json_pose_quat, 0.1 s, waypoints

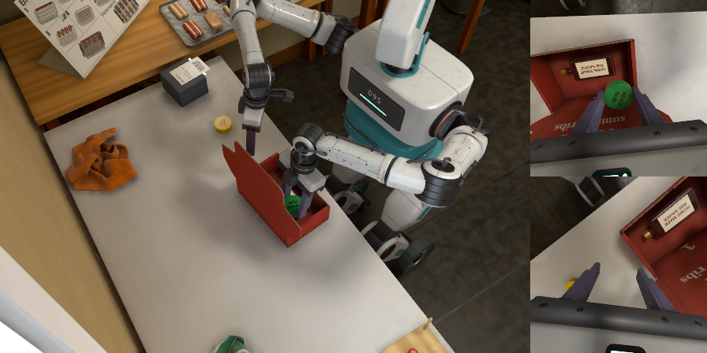R 429 -183 126, 8 -4 -100, 75 66 4, 76. L 477 56 122, 17 0 -99, 2 100 0, 57. Base. Camera 959 613 1388, -32 -45 -84, -78 62 -3
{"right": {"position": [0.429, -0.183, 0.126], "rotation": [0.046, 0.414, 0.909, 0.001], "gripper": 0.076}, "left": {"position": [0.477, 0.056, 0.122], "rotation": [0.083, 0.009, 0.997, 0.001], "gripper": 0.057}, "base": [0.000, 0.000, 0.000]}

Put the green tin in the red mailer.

{"right": {"position": [0.426, -0.240, 0.126], "rotation": [0.058, 0.307, 0.950, -0.003]}, "left": {"position": [0.490, 0.024, 0.080], "rotation": [0.086, 0.010, 0.996, -0.003], "gripper": 0.049}, "base": [0.000, 0.000, 0.001]}
